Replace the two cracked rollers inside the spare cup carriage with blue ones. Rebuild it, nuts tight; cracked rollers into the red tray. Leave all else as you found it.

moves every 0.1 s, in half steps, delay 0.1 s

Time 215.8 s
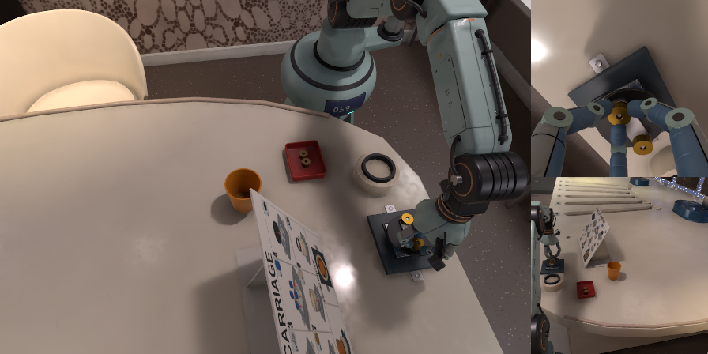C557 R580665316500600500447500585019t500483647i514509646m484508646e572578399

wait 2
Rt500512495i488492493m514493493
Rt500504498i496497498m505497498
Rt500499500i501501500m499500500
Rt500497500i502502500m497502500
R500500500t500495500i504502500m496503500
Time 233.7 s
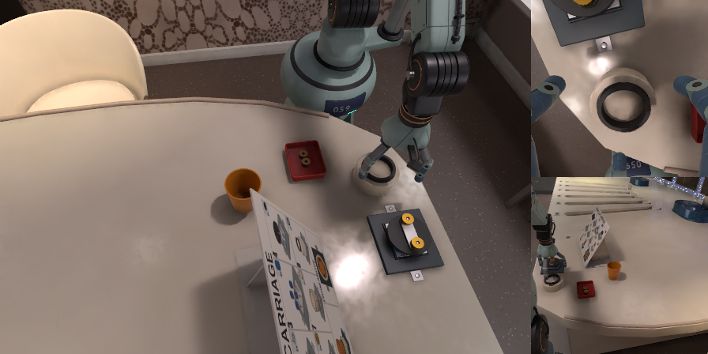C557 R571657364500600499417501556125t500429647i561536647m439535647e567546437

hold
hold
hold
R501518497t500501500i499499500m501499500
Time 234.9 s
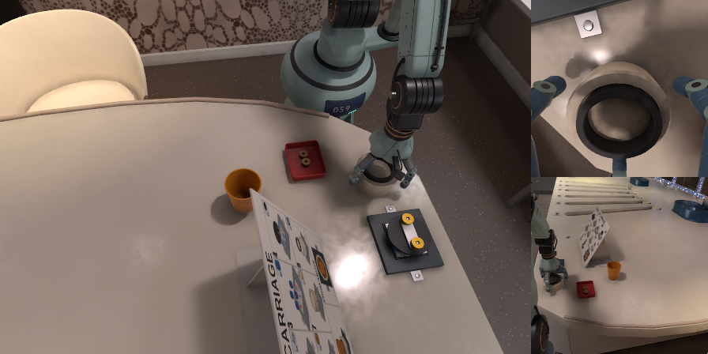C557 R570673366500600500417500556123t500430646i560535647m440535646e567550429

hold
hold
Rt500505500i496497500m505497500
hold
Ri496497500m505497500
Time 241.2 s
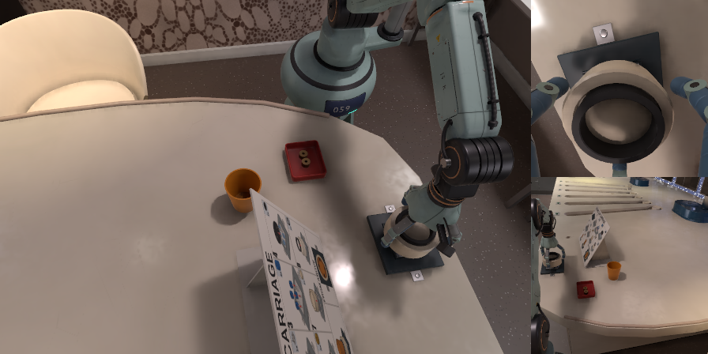C557 R579663323500600500417500556118t500433647i558533646m442534647e571570405

R496450501
R486446507
R469444516t500501500i498499500m501499500
R446450526t500506501i492496501m507495501
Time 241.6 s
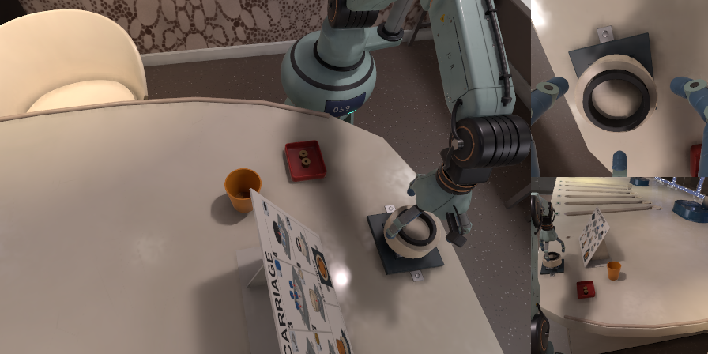C557 R577651325500600499417501556118t500433647i558533646m442534647e569565409

R424462537t500501500i499500500m501499500
R415474540
R412482539
R411488537
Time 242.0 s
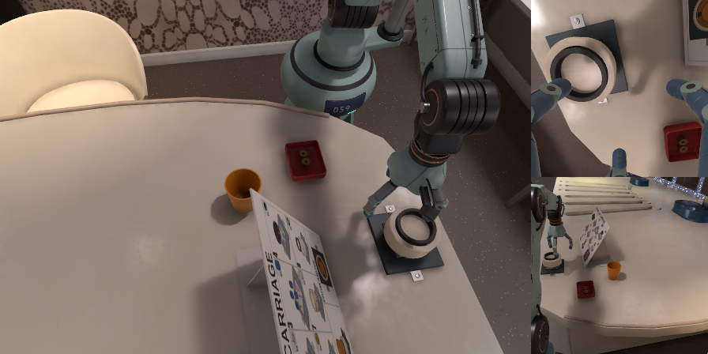C557 R560644333501600499417501556113t500435647i556532647m444532647e562557418

R409490538
R407494537
R406498533
R406500528
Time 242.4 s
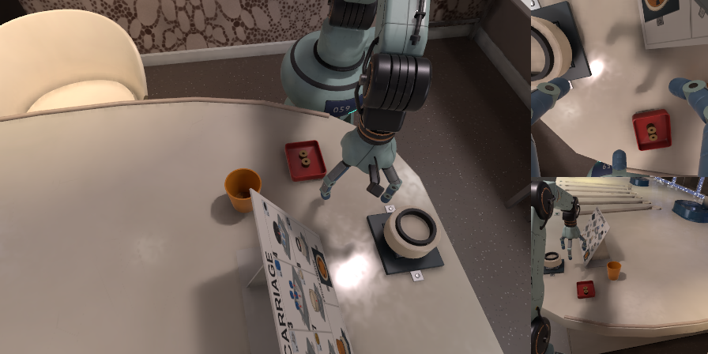C557 R540642341501600499417501556115t500434647i557533646m444532647e555553423

R403502527
R404504523
R404506518
R405510514
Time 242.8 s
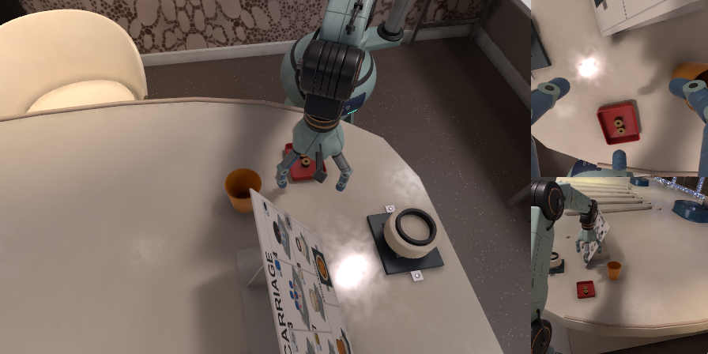C557 R519642347501600500417501556115t500434647i557533646m444532647e548554425

R404512510
R403516502
R409520495
R426524491
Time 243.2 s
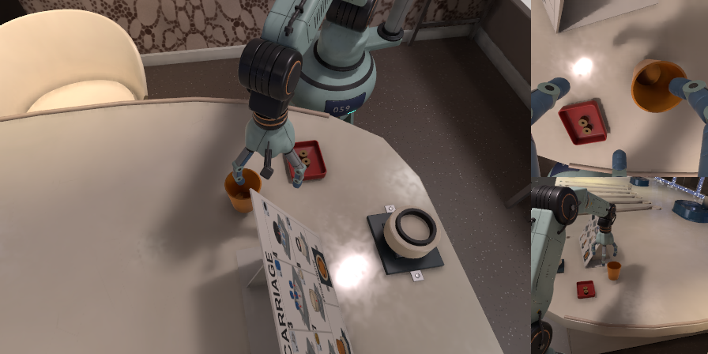C557 R498645349501600500417501556115t500434647i557533646m444532647e537559421

R450524491
R475514495
hold
hold
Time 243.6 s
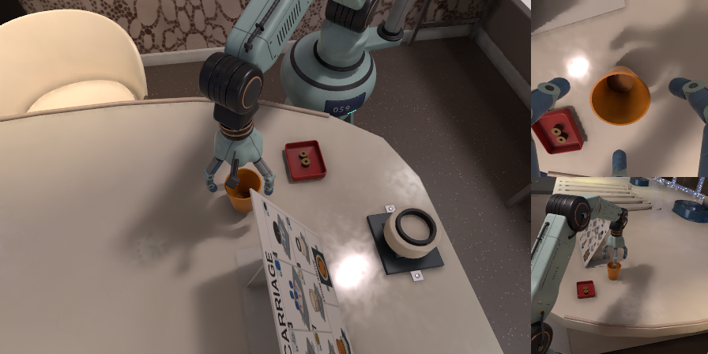C557 R488649348501600500417501556115t500434647i557533646m444532647e533563418

hold
R501506502500516500500t500504500i496498500m504498500
R501512502500530500500
R501512502500536500500t500504500
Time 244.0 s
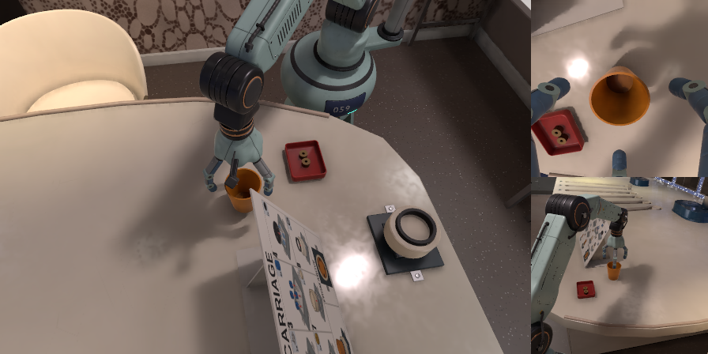C557 R488650348501600500422501563111t500436647i555532646m445532647e533563418

R500512500500536500500t500501500i497498500m503498500
R500512500500536500500t500505501i492495501m508495501
R501514502500536500500t500499500i498499500m502499500
R501516502500530500500t500500499i502501500m498501500
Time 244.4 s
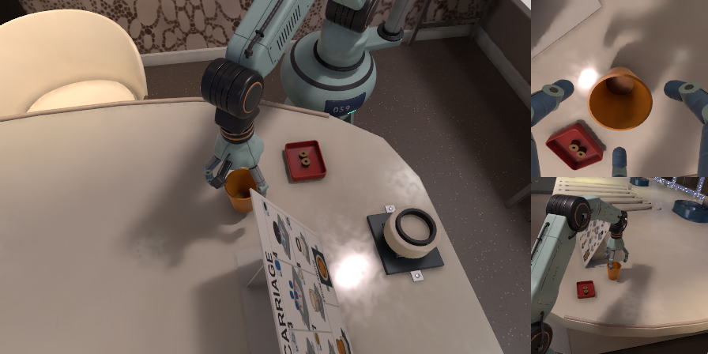C557 R488653348501600500442500581100t500440647i549529647m451528647e533563418

R500520500500522500500t500499500
R499530498500512500500
R500540500
R500538500
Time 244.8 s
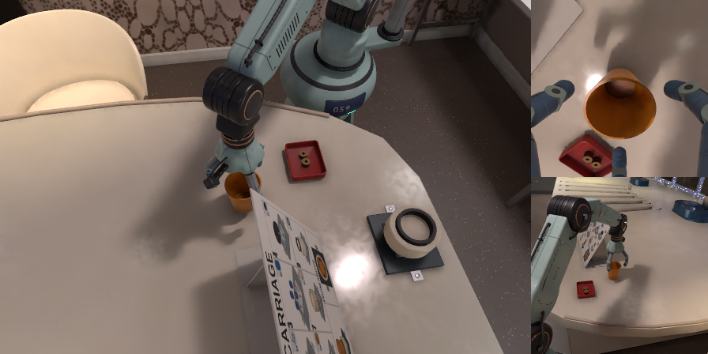C557 R488658348501600500454500589105t500439647i553530647m448530647e532565416

R500528500
R500514500
hold
hold
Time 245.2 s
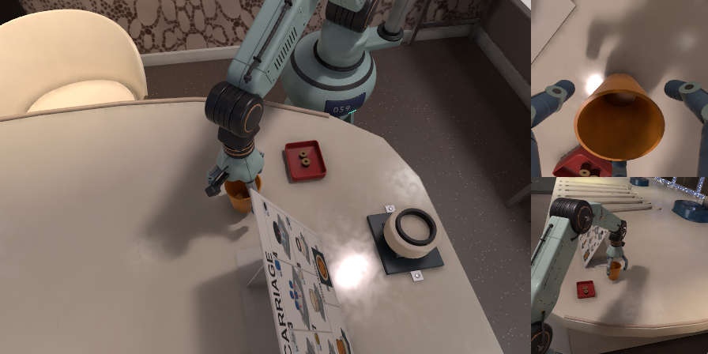C557 R488664348501600500454500589105t500439647i553530647m448530647e532566415

Rt500506500i496498500m504498500
hold
Ri496497500m504498500
Ri496497500m504498500
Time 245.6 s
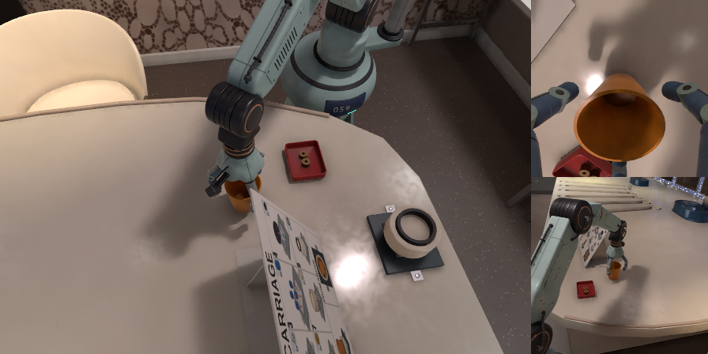C557 R488664348501600500454500589097t500444647i550529647m451528647e532566415

Ri496497500m504498500
Ri495498500m504498500
Rt500502500i495498500m504498500
Rt500503500i495498500m504497500
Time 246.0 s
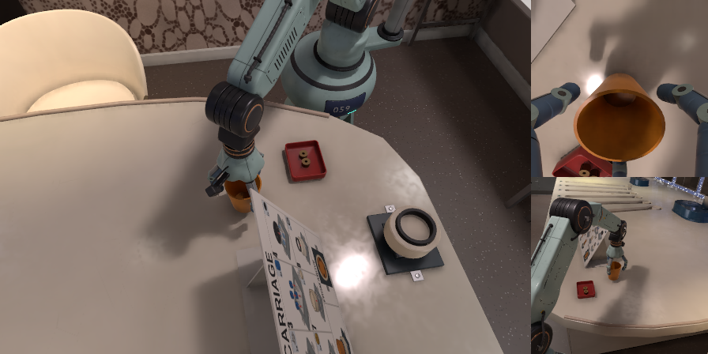C557 R488664348501600500454500589089t500445647i544526647m455526647e532566415

Ri496497500m504497500
Rt500503500i496497500m504497500
Rt500504500i496497500m504498500
Rt500504500i496498500m504498500
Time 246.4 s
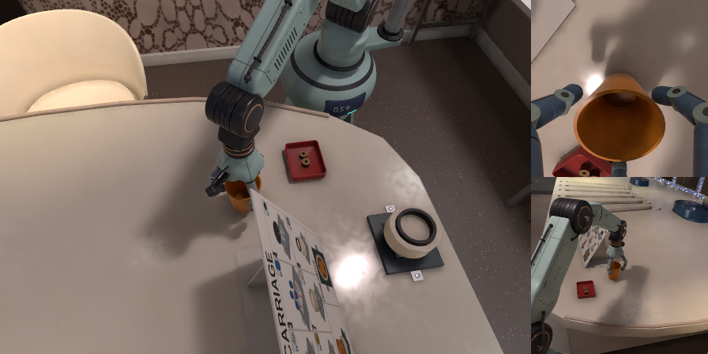C557 R488664348501600500454500589079t500449647i540523647m460523647e532566415

Rt500505500i496498500m504498500
Rt500505500i499500500m505498500
Rt500505500m500501500
Rt500501500m500501500
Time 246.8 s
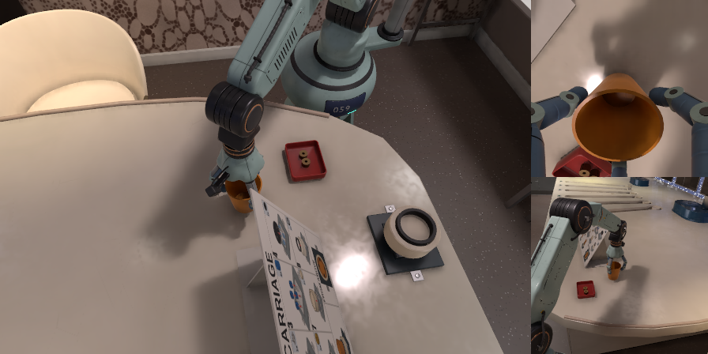C557 R488664348501600500454500589074t500455647i539522647m461523647e532566415

Rt500503499i494497499m505497499
Rt500506498i489494498m511493498
Rt500509498i486492497m514491497
Rm513493497
Ri488494498
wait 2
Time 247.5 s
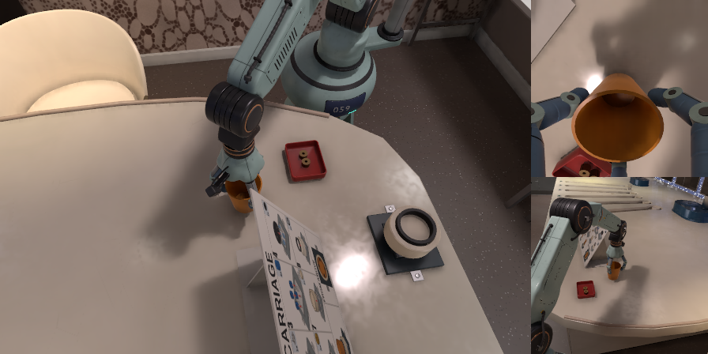C557 R488664348501600500454500589071t500455646i537521646m462521646e532566415

R504474500
R511448502
R534432506
R561430509
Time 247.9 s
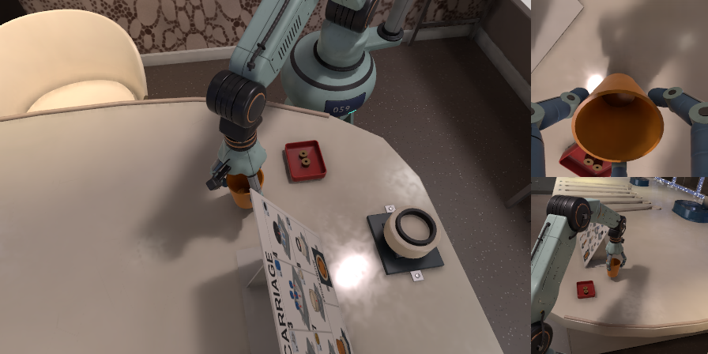C557 R492654349500600500454501589071t500455646i537521646m462521646e535562419

R581440506
R594452501
R600462493
R600470487
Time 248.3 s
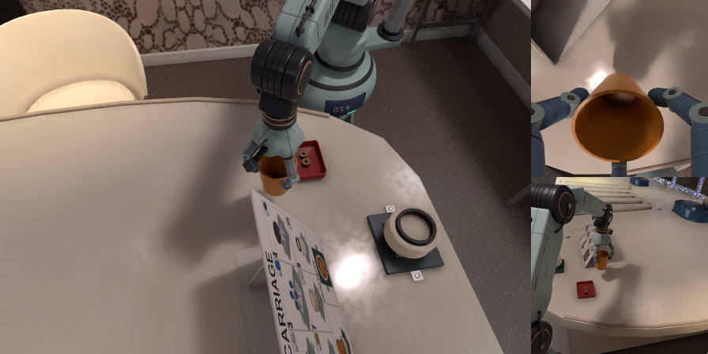C557 R512643349500600499454500589071t500455646i537521646m462521646e546554425

R602476481
R602480477
R600484471
R601490467
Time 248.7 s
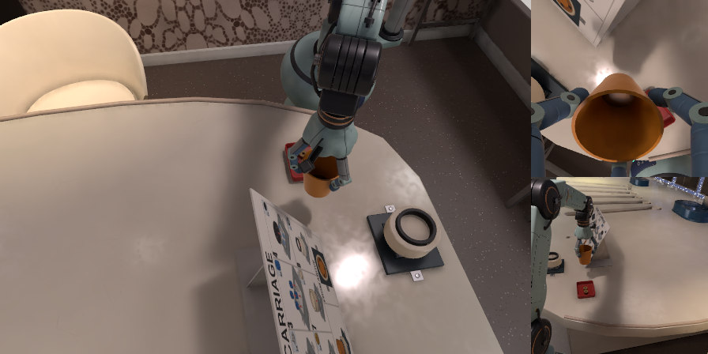C557 R531639344500600500454500589071t500455646i537521646m462521646e553552425

R600492465
R601494461
R599496457
R597500456
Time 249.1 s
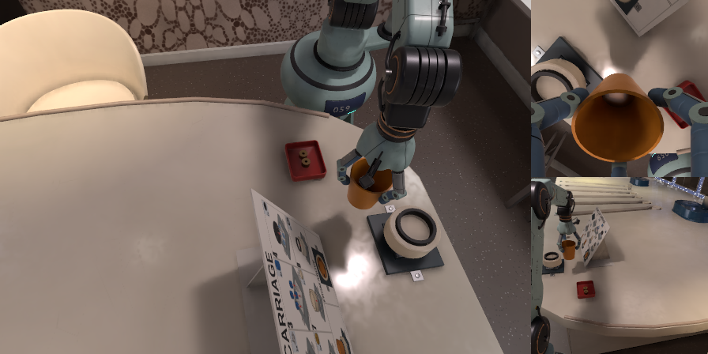C557 R554637336500600500454500589071t500455646i537521646m462521646e560555421

R595502456
R591506458
R574512464
R552514474
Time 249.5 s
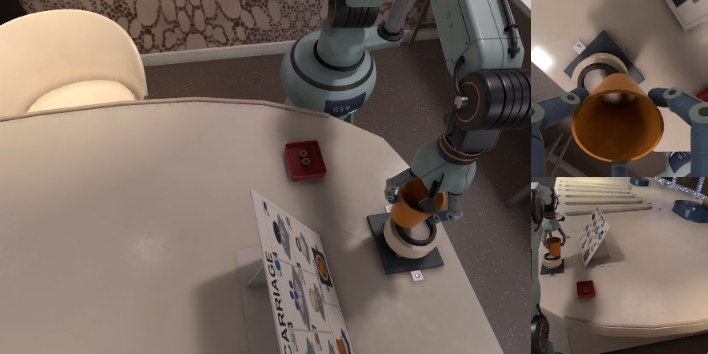C557 R576638325500600500454500589071t500455646i537521646m462521646e569564411

R527508486
hold
hold
hold
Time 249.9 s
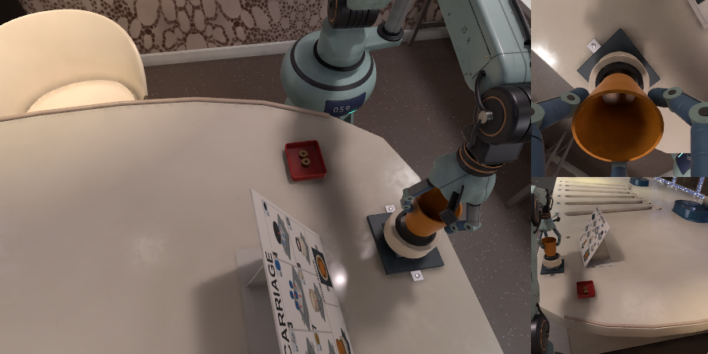C557 R579639323500600500454500589071t500455646i537521646m462521646e571566409

R500500500
hold
Ri487495497m513494497
R500502500
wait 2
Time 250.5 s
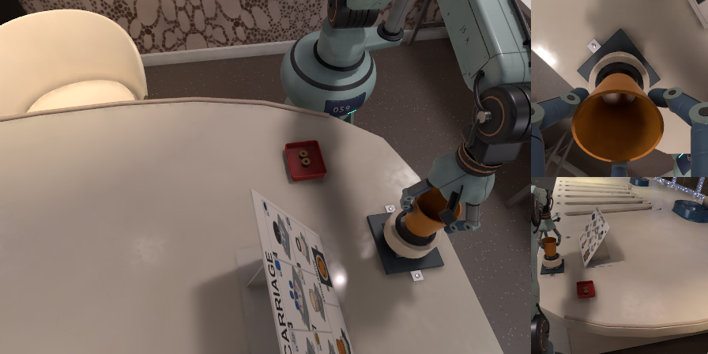C557 R579640323500600500454500589071t500455646i537521646m462521646e571566409

hold
R498512501
R498524501
R498524501
R500520500
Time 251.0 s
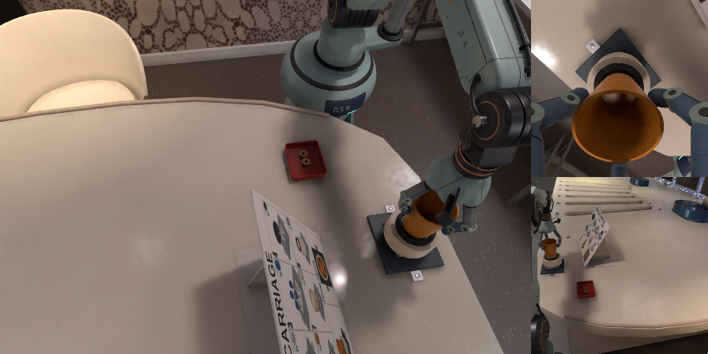C557 R579643323500600500454500589071t500456646i537521646m462521646e571566409

R500518500
R500514500
R500508500
hold
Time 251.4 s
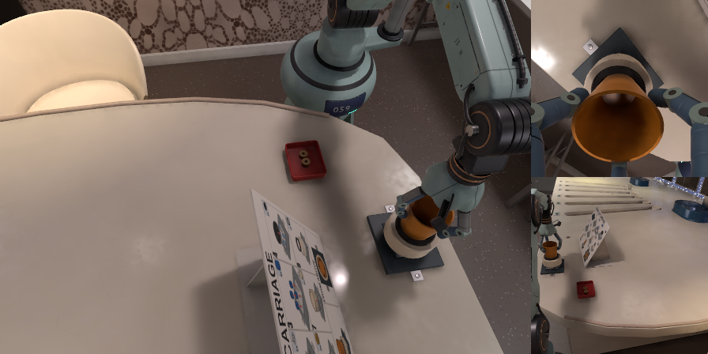C557 R579646323500600500454500589071t500456646i537521646m462521646e571567408

hold
Rt500504500i494497499m507497499
Rt500501500i499500500m500500501
Rt500498500i502501500m498501500
Rt500496500i503502500m497502500
Rt500489500i510506500m491505500
Rt500488500i512507500m489506500
Rt500493500i509505500m492505500
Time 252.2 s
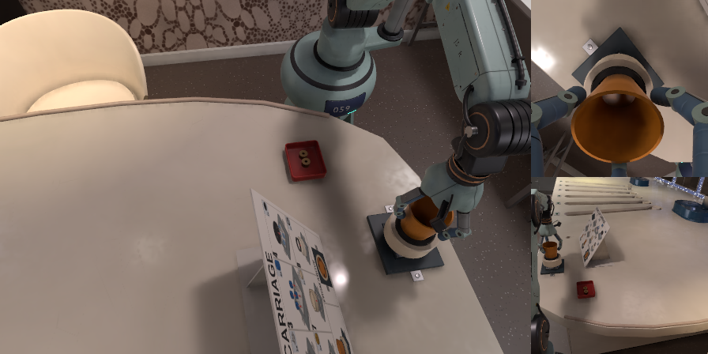C557 R579647323500600500454500589086t500447647i543525647m456525647e571567408

hold
hold
hold
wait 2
R500482500
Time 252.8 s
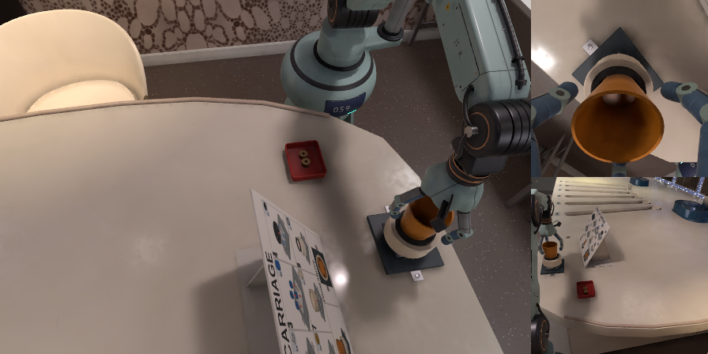C557 R579647323500600500454500589098t500443647i549528646m451528647e571567408

R500462500
R500452500
R500450500
R502444506500494500500
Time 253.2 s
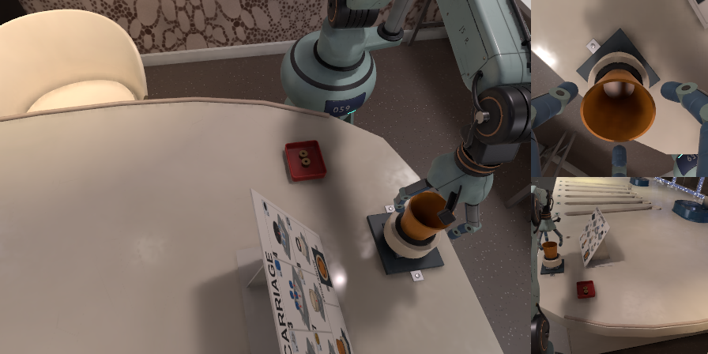C557 R579637323500600500454501589098t500443647i549528646m451528647e571565410

R506440517500488500500t500495500i505503500m495503500
R517440541500480500500t500482500i515509500m485509500
R528446564500476500500t500477500i521512500m479512500
R536456580501474502500t500484500
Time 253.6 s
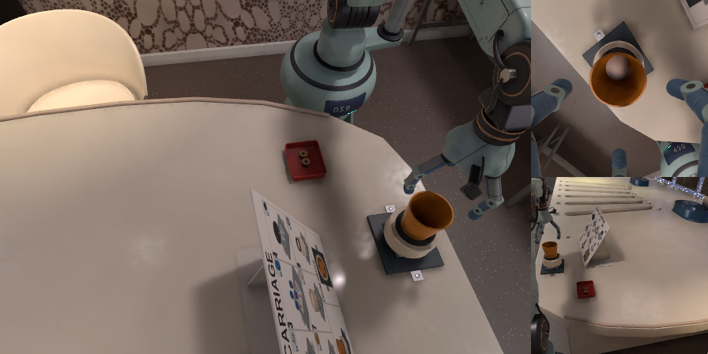C557 R583625332500600499442501582130t500427647i563536647m437536647e571557418

R538466586503472501500t500492499
R539474588502472499500t500497500
R539480588502474499500
R540484592502474499500t500499500
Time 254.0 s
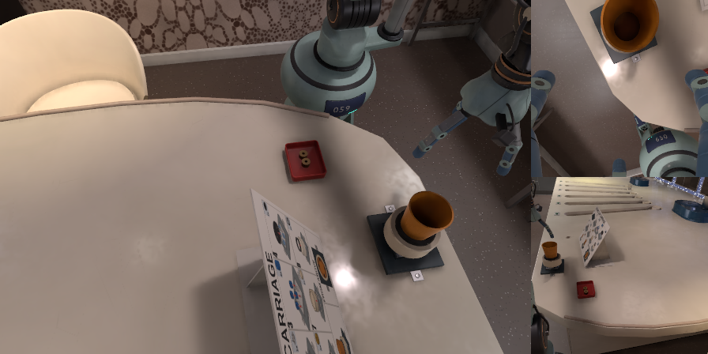C557 R590619348500600499428501569142t500418647i571541646m429541647e572549431

R540490592502472499500
R540492592500472500500
R540494590500474500500
R540496592502472499500
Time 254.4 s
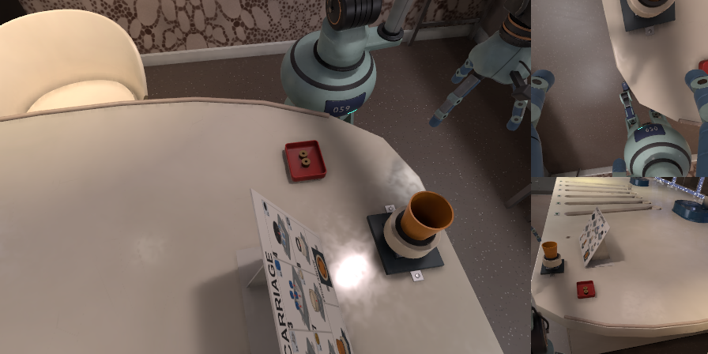C557 R601616371500600499414501551142t500418647i571541646m429541647e570540452

R542500591502472499500
R538504586502474499500
R536506580502476499500
R531508565502480499500
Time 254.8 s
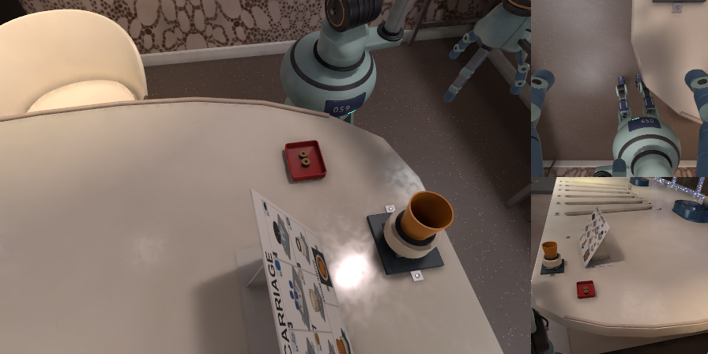C557 R610617390500600499405500532142t500418647i571541646m429541647e566538465

R520510542502488499500
R510508520502494499500
R502502506502498499500
hold
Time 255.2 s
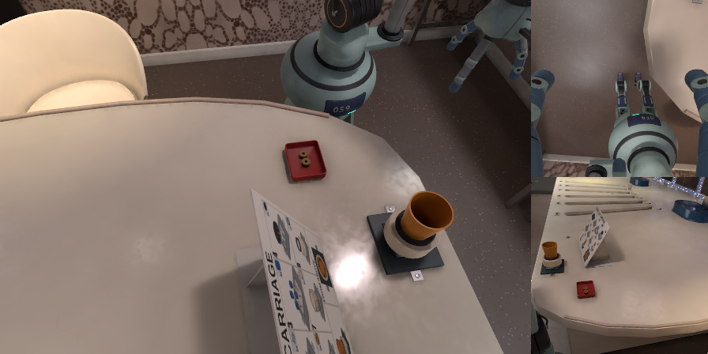C557 R612619396500600499403500526142t500418647i571541646m429541647e565537467

hold
hold
hold
hold
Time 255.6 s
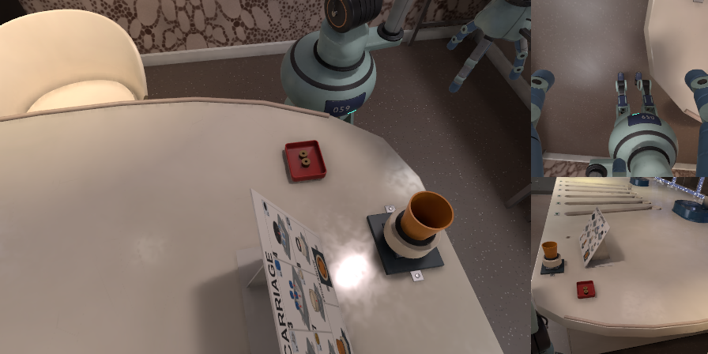C557 R612618396500600499404500526142t500418647i571541646m429541647e565537467

hold
hold
hold
hold
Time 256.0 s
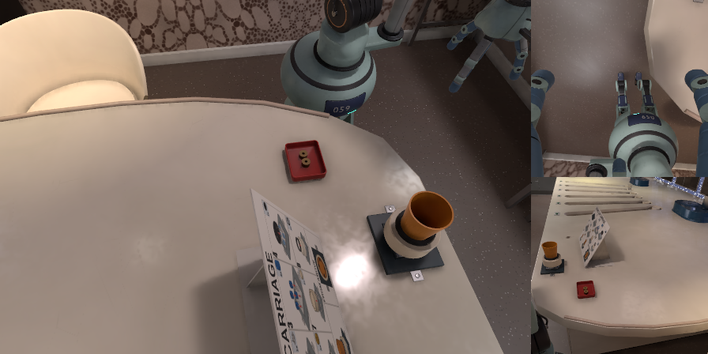C557 R612618396500600500404500526142t500418647i571541646m429541647e565537467

done
